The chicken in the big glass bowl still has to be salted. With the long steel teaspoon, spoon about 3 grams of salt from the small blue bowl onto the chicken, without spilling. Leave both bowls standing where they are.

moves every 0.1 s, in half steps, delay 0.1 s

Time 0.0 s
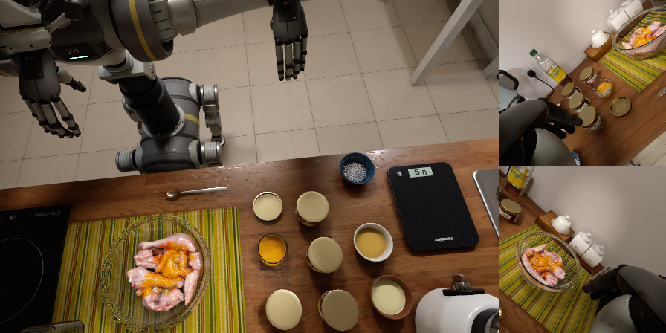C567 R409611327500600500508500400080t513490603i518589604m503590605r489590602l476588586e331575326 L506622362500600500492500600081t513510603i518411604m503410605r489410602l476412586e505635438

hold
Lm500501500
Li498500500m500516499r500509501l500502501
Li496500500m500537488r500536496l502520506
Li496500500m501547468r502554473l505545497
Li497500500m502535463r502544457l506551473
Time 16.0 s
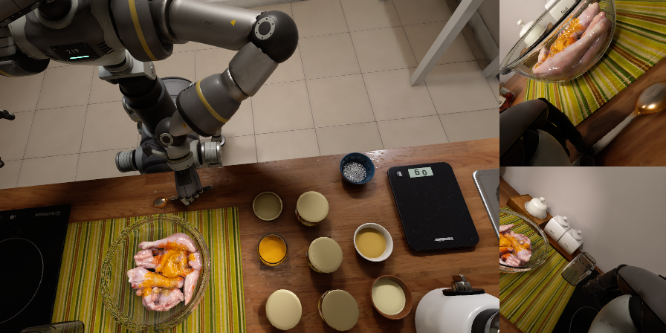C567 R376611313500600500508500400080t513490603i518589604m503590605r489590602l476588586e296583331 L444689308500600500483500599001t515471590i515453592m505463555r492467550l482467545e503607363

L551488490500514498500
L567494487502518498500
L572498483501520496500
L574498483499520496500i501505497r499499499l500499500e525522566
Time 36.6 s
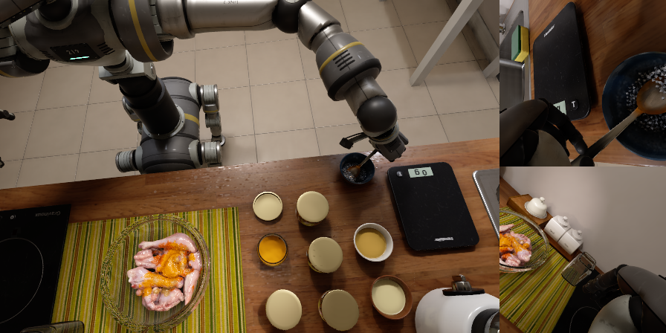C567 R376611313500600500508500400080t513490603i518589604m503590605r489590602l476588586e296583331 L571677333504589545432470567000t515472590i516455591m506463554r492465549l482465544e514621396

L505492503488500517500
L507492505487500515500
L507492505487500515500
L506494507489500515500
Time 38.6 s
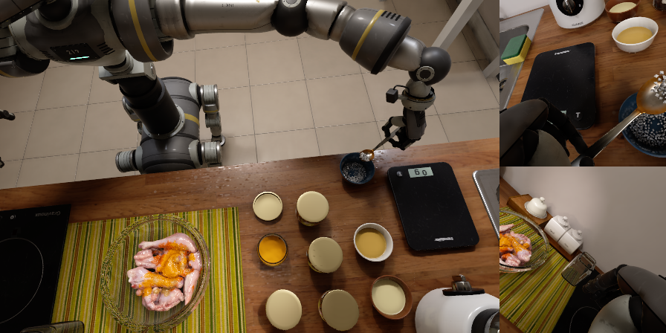C567 R376611313500600500508500400080t513490603i518589604m503590605r489590602l476588586e296583331 L575670336463592512446469578000t515472590i516455591m506463554r492465549l482465544e514619391

hold
L495498497
L488494494
L479492488500502500500
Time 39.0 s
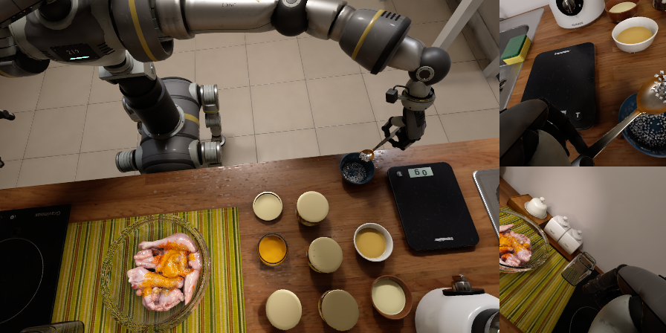C567 R376611313500600500508500400080t513490603i518589604m503590605r489590602l476588586e296583331 L574670335463592512446469578000t515472590i516455591m506463554r492465549l482465544e514619392

L472488484502504500500
L460482476502504498500
L450478470502506498500t500495497i500502500r500499499
L443476466502508498500
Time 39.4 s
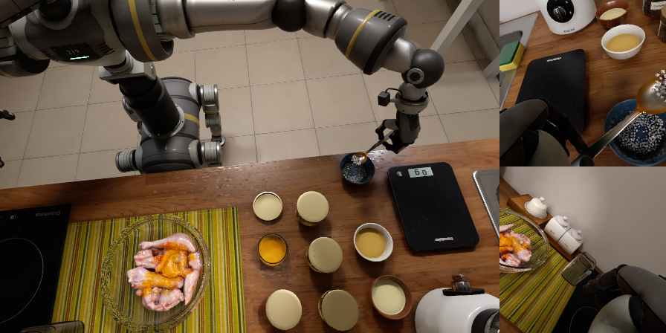C567 R376611313500600500508500400080t513490603i518589604m503590605r489590602l476588586e296583331 L567667331465593514448469579000t515472590i516454591m506463554r492465549l482465544e514621398

L436476461502508498500
L431478458502508498500
L431482456502508498500
L431486456502510500500
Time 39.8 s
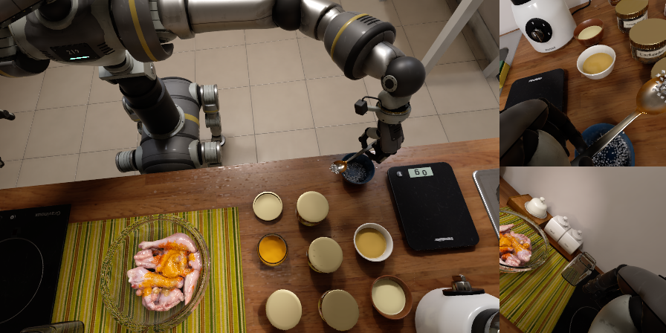C567 R376611313500600500508500400080t513490603i518589604m503590605r489590602l476588586e296583331 L553662322468593517452469582000t514471590i515454592m506463554r492465548l482465544e514623400

L428490455502512500500
L428496453500512500500
L428498453500510500500i501504498
L428498453500510500500
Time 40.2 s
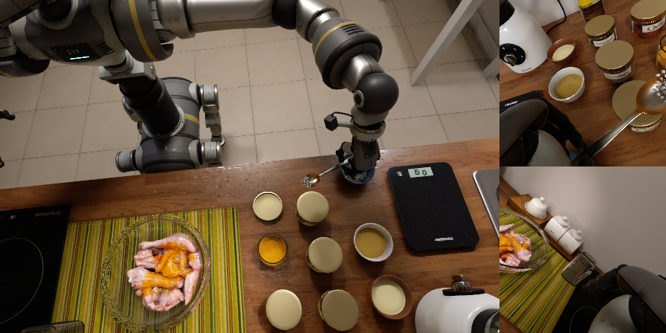C567 R376611313500600500508500400080t513490603i518589604m503590605r489590602l476588586e296583331 L537660312470593520459468585000t514471590i515454592m506463554r492465548l482465544e514618396

L425500451500512500500
L425498451500512500500e492478465
L428498453500512500500
L428500453500512500500
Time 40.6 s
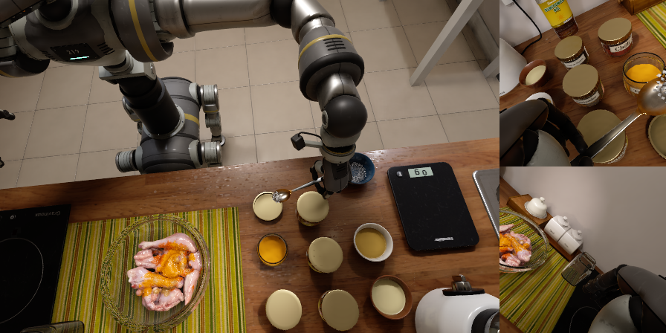C567 R376611313500600500508500400080t513490603i518589604m503590605r489590602l476588586e296584330 L521660302473593523466468589000t514471590i516454592m506463554r492465548l482465544e513613389

L428498453498512500500
L428498453500510500500
L428500453500510500500
L425500451500512500500e480482449
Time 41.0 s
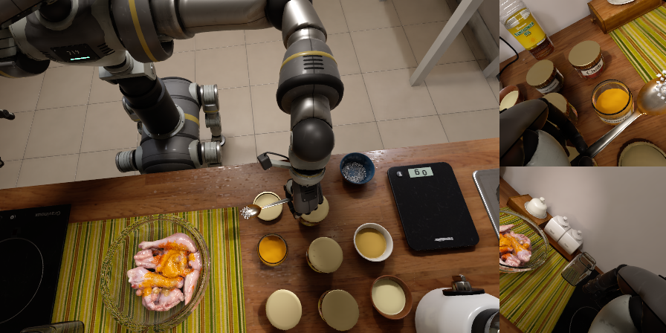C567 R376611313500600500508500400080t513490603i518589604m503590605r489590602l476588586e296583330 L505659291476593526474468591000t514471590i516454592m506463554r492465548l482465544e509606379

L425498451500512500500e478484448
L428498453500512500500
L428500453500512498500
L427500451500512498500
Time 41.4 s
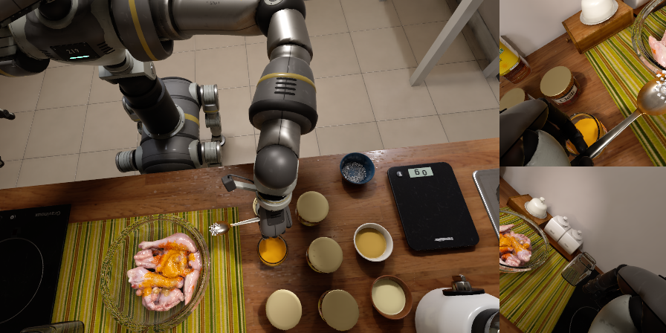C567 R376611313500600500508500400080t513490603i518589604m503590605r489590602l476588586e296583331 L489659281478593528482468593000t514471590i516454592m506463554r492465548l482465544e503602366

L428498453498510500500
L428498453498510500500
L430498454500512500500
L435500457500510500500
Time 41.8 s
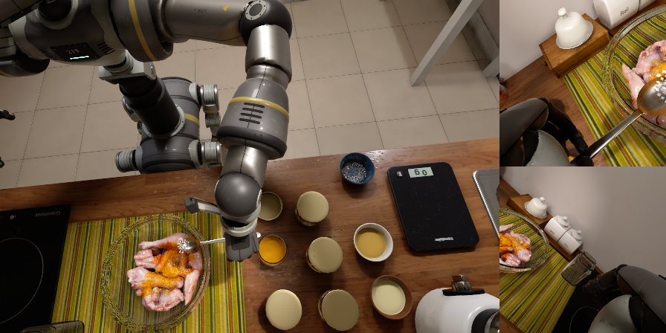C567 R376611313500600500508500400080t513490603i518589604m503590605r489590602l476588586e296583331 L473659270482594530490468594000t514471590i516454592m506463554r492465548l482465544e495599354

L442500462500508500500
L452498470500508500500
L464498477500506500500t501496498
L476500485500504500500
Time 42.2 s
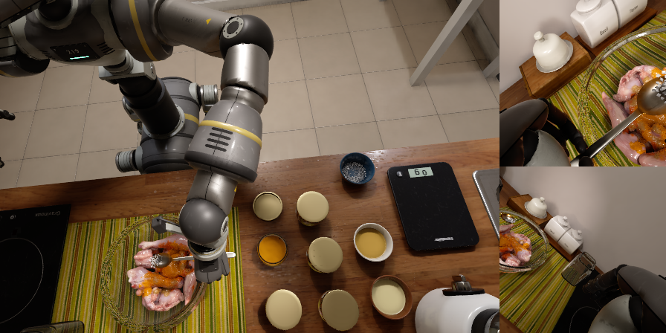C567 R376611313500600500508500400080t513490603i518589604m503590605r489590602l476588586e296583331 L461659263484594531496468595000t514471590i516454592m506463554r492465548l482465544e488598346

L486500491
L493500495
hold
hold
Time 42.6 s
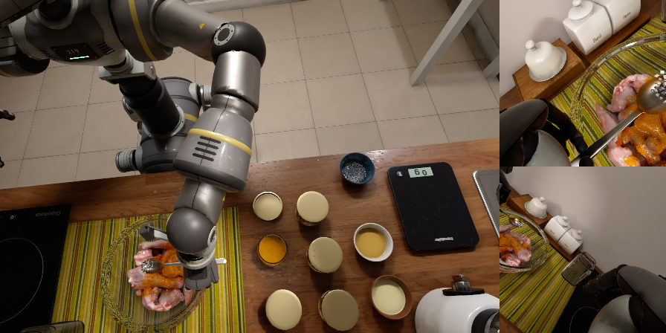C567 R376611313500600500508500400080t513490603i518589604m503590605r489590602l476588586e296583331 L458659261484594531498468595000t515471590i516454592m506463554r492465548l482465544e486598344

hold
L500498500499500494500
L500494500497502486500
L496490501493502477500
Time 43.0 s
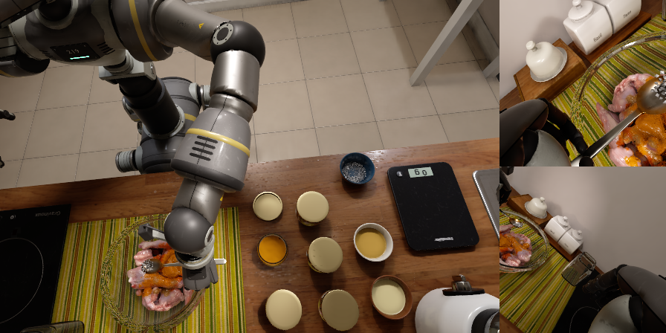C567 R376611313500600500508500400080t513490603i518589604m503590605r489590602l476588586e296583331 L458658261489595530497469595000t515471590i516454592m506463554r492465548l482465544e485597344

L496488501491502469500
L494488501492502467500e483476498
L494488499492500467500e486490493
L494488499492502467500e486492493
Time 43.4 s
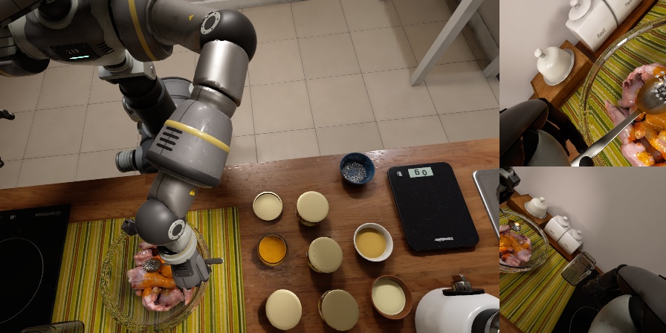C567 R376611313500600500508500400080t513490603i518589604m503590605r489590602l476588586e296583331 L458656261512596525491476597000t515471590i516454592m506463554r492465548l482465544e482592343

L494488499492502467500e486494491
L494488501492502465500e485496489
L494490499490502465500e485498489
L492490500490504467500e487502489
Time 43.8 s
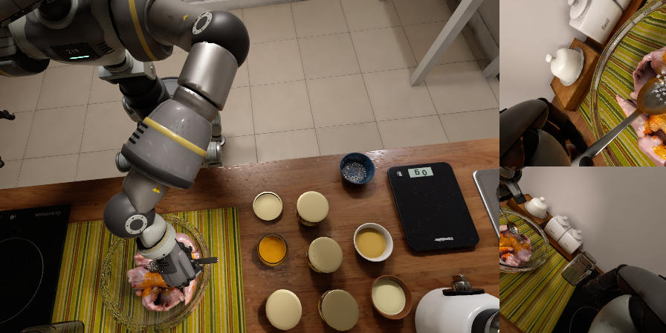C567 R376611313500600500508500400080t513490603i518589604m503590605r489590602l476588586e296583331 L458653260537591518488486598000t515471590i516454592m506463554r492465548l482465544e479591341

L492490502491506469500e487504487
L488492501491508471500e491506490
L485492499491512471500e494508491
L486492501489512472500e492506492
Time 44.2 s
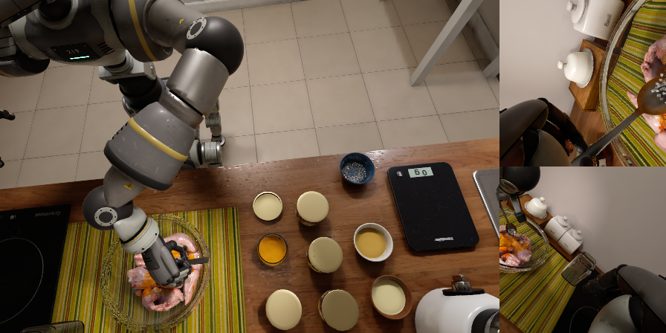C567 R376611313500600500508500400080t513490603i518589604m503590605r489590602l476588586e296583331 L456651260558581509492495600000t515471590i516454592m506463554r492465548l482465544e477592339

L486488501489512472500e494510491
L484490502489514472500e495516489
L485496499492514473500e497520488
L485492499490514474500e500522490
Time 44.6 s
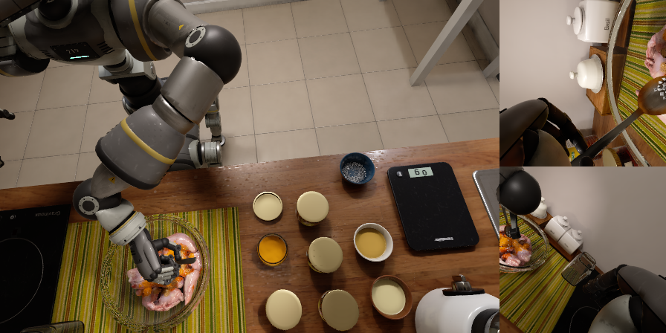C567 R376611313500600500508500400080t513490603i518589604m503590605r489590602l476588586e296583331 L453648260574567497502503600000t515472590i516454592m506463554r492465548l482465544e476595337

L486490501489514472500e500524490
L486490501489514472500e498522490
L485494499490512474500e498524490
L485494499490512474500e500522492
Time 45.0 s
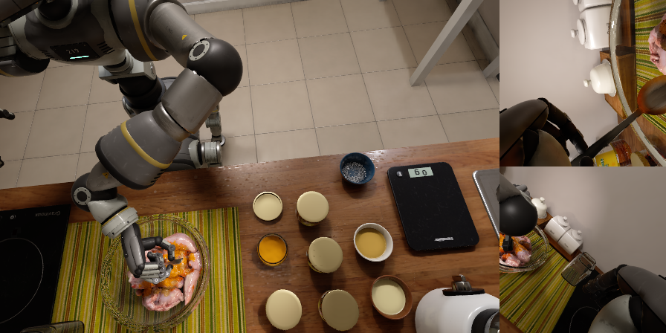C567 R376611313500600500508500400080t513490603i518589604m503590605r489590602l476588586e296583331 L450646259585550484513510599000t515472590i516454592m506463554r492465548l482465544e476600335

L488494501492512473500e500522492
L490494500493510479500e501518496
L494496499494508485500e502512498
hold
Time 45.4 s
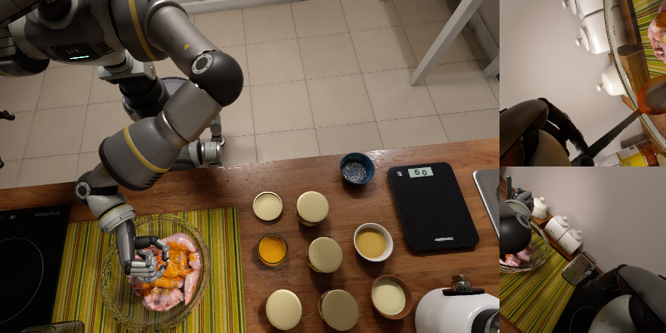C567 R376611313500600500508500400080t513490603i518589604m503590605r489590602l476588586e296583331 L448644259590535474523512597000t515472590i516454592m506463554r492465548l482465544e476604334

L500502500
L500500500
hold
hold
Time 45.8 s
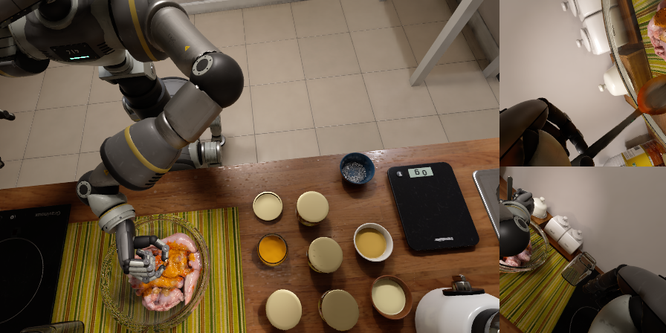C567 R376611313500600500508500400080t513490603i518589604m503590605r489590602l476588586e296583331 L448644259590534474523512597000t515472590i516454592m506463554r492465548l482465544e476604334

hold
L502500500501498504500
L505496503502494508500
L508492506505490513500
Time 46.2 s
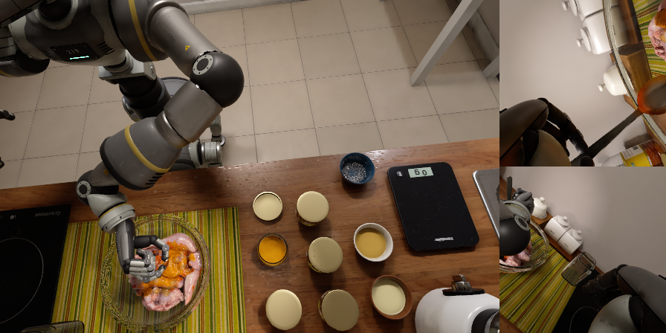C567 R376611313500600500508500400080t513490603i518589604m503590605r489590602l476588586e296583331 L449644259590537476521512597000t515472590i516454592m506463554r492465548l482465544e476604334

L508490508506488519500
L510488510508484525500t501496499i500504498
L515486513511482528500
L515486513511482528500
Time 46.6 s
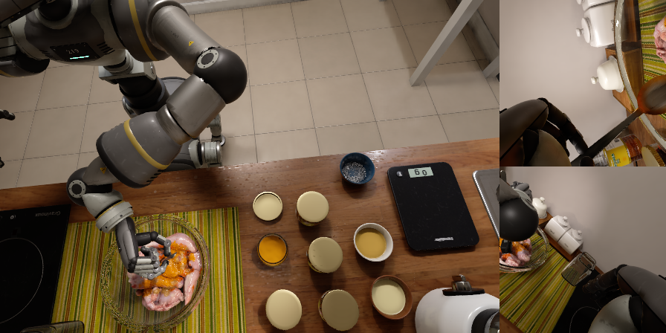C567 R376611313500600500508500400080t513490603i518589604m503590605r489590602l476588586e296583331 L451642262584553489508509599000t515472591i516455592m506463554r492465548l482465544e479603336

L515488513511480528500
L514490515509482529500e509482514
L511494520507484529500e514482517
L505500532505488532500
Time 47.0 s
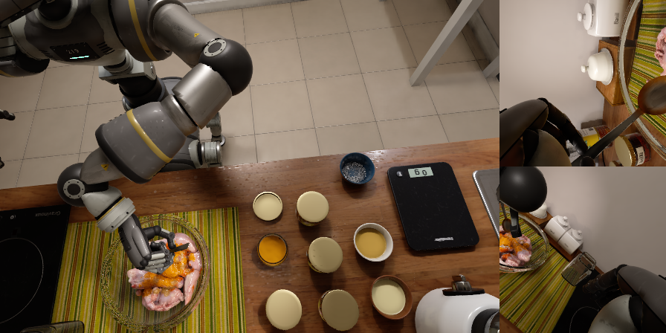C567 R376611313500600500508500400080t513490603i518589604m503590605r489590602l476588586e296583331 L453640266571571503493502600000t515472591i516455591m506463554r492465548l482465544e481600339

L501512539504492534500e533500529
L496520546500496535500e540496538
L492524555495498534500
L491528558496498536500
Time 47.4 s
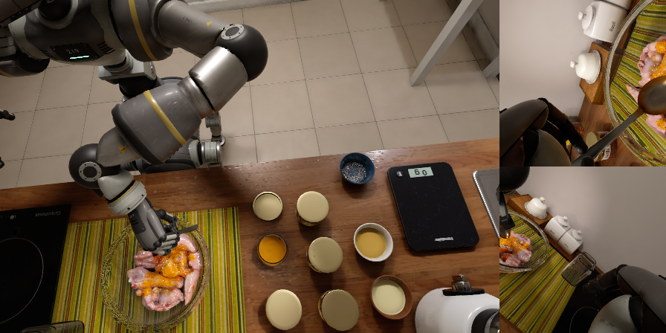C567 R376611313500600500508500400080t513490603i518589604m503590605r489590602l476588586e296583331 L452645277550586505489500599000t515472591i516455591m506463554r492465548l482465544e490600347

L491530558496500536500e547512551
L491530558496500536500e545510555
L491528558494500536500
L491530558496500536500e542520560
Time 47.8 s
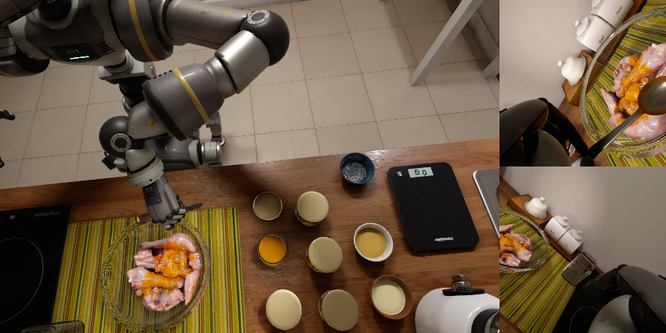C567 R376611313500600500508500400080t513490603i518589604m503590605r489590602l476588586e296583331 L449651289525597501489502599000t515472591i516455591m506463554r492465548l482465544e500604358

L492534555495500534500e539520561
L493540551497500530500
L494550545497500523500
L495564534499500515500e515520527
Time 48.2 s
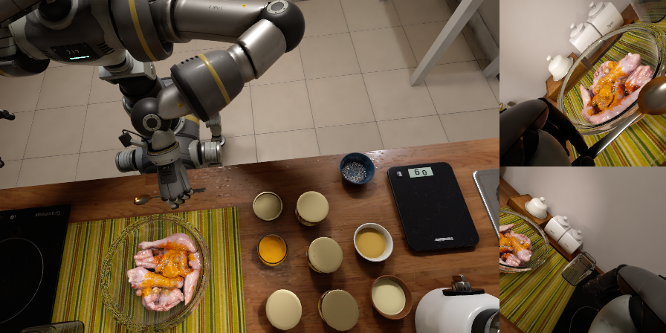C567 R376611313500600500508500400080t513490603i518589604m503590605r489590602l476588586e296583331 L446661300503600498488502599000t515472591i516455591m506463554r492465548l482465544e507610370

L498574525e507510511
L499578521500500502500e500508498
L499582521e498506490
L500576516e494506485
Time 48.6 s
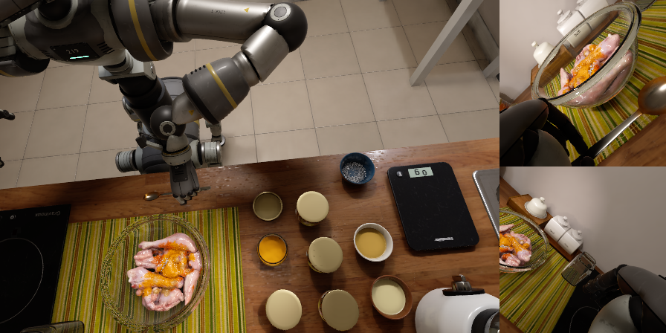C567 R376611313500600500508500400080t513490603i518589604m503590605r489590602l476588586e296583331 L446678305500600499488501599000t515472591i516455591m506463554r492465548l482465544e508612371

L499568515e492504481
L499554513e492500481
L500540508e489494480
L500526502e493496485
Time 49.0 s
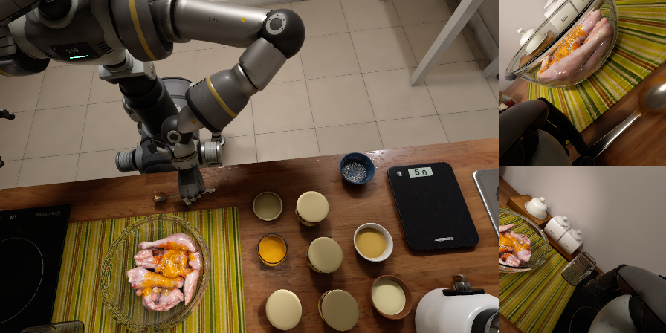C567 R376611313500600500508500400080t513490603i518589604m503590605r489590602l476588586e296583331 L445690308500600499488501599000t515472591i516455591m506463554r492465548l482465544e506612367

L500516498
L500510500
hold
hold
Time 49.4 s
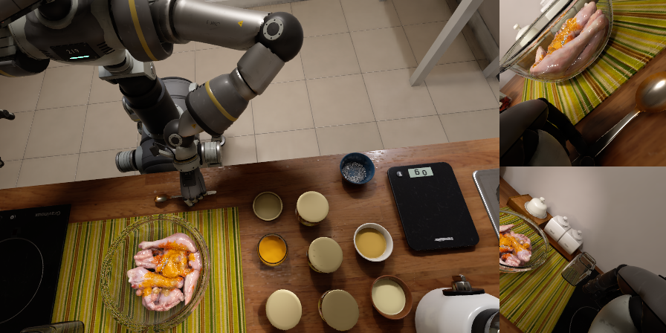C567 R376611313500600500508500400080t513490603i518589604m503590605r489590602l476588586e296583331 L445692308500600498488502599000t515472591i516455591m506463554r492465548l482465544e505612365

L500504500
hold
hold
Lt500498499i500502499
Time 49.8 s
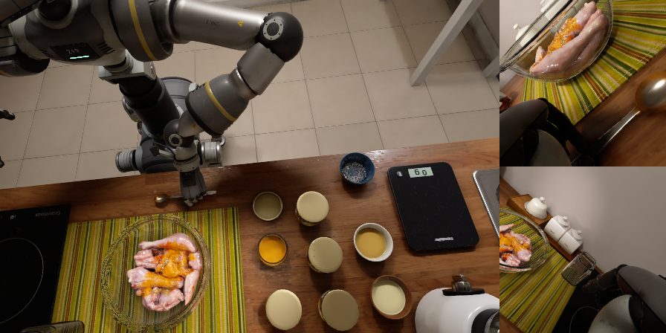C567 R376611313500600500508500400080t513490603i518589604m503590605r489590602l476588586e296583331 L445692308500600498488502599000t515472590i516455592m506463554r492465548l482465544e505612365

Lt500500501i500501500
Lt500501500i500499500
hold
Lt500502500i500499499
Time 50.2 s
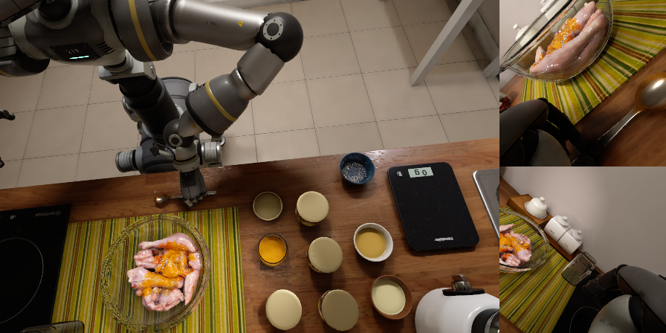C567 R376611313500600500508500400080t513490603i518589604m503590605r489590602l476588586e296583331 L445692308500600499488501599002t515472590i515453592m506463554r492465548l482465544e505612365

Lt500502500i500499499
Lt500506501i499495500
Lt500506501i499491500m500501504r500500501l500501503
Lt499503500i499493500m500501506r500501505
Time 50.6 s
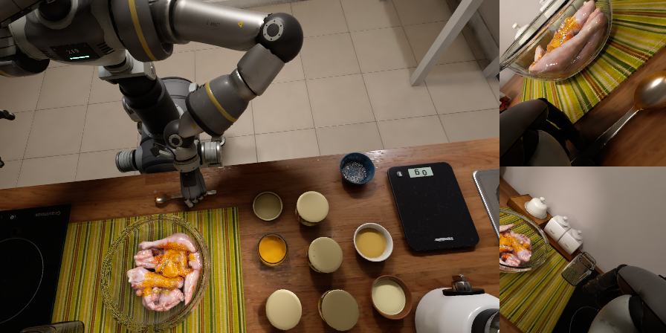C567 R376611313500600500508500400080t513490603i518589604m503590605r489590602l476588586e296583331 L445693308500600499488501599009t515477591i515448591m506463555r492465548l482465544e505612365

Lt500500499i500497500m500501506l500502504
L500498500t499502499i499497500m500500504
L500494500t499506500i499494500r500500502l501501502
L502486500t499509501i499491500m500499502
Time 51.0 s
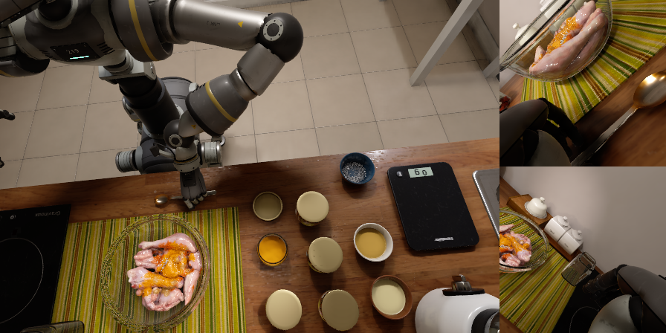C567 R376611313500600500508500400080t513490603i518589604m503590605r489590602l476588586e296583331 L445692308500600499488501599015t514480590i514442591m506464561r492466553l482467548e505612365

L504478501t499507500i499492500r500500502l501500502
L511464502l500500501
L519448504
L530434503r500501501
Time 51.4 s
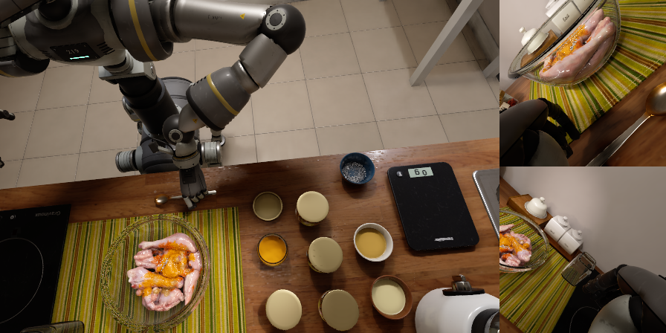C567 R376611313500600500508500400080t513490603i518589604m503590605r489590602l476588586e296583331 L448684308500600499488501599026t513487590i513435591m506463563r492466555l482467550e508610371

L536426504
L538424506
L538426506
L531438503
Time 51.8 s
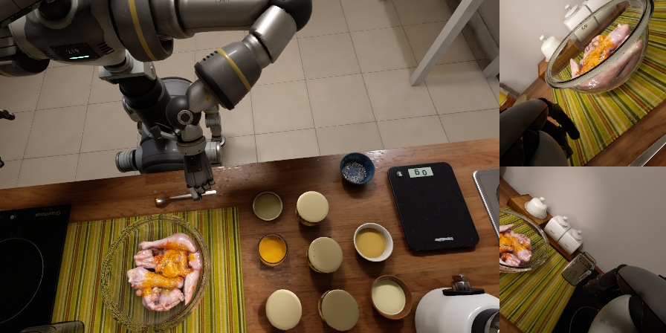C567 R376611313500600500508500400080t513490603i518589604m503590605r489590602l476588586e296583331 L456668309500600498488502599026t513487590i513434591m506463563r492467556l482467550e512610386

L521456501
L513476501
L506490501
L502498500
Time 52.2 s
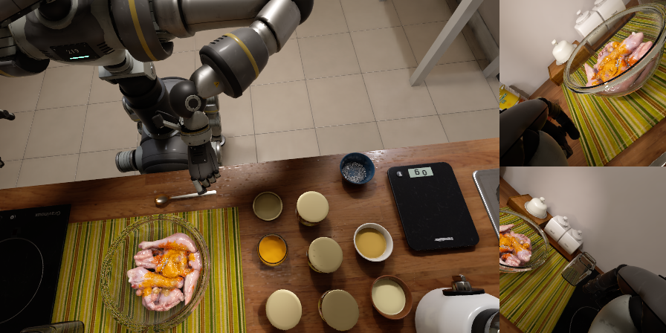C567 R376611313500600500508500400080t513490603i518589604m503590605r489590602l476588586e296583331 L459661310500600499488501599026t513487590i513434591m506463563r492467556l482467550e513612390

hold
hold
hold
hold
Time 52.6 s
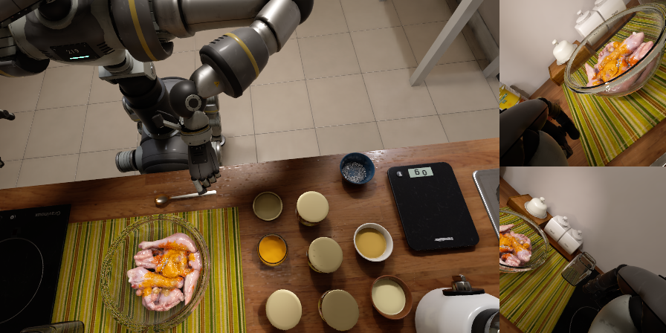C567 R376611313500600500508500400080t513490603i518589604m503590605r489590602l476588586e296583331 L459661310500600499488501599026t513487590i513434591m506463563r492467556l482467550e513612390

hold
hold
hold
hold
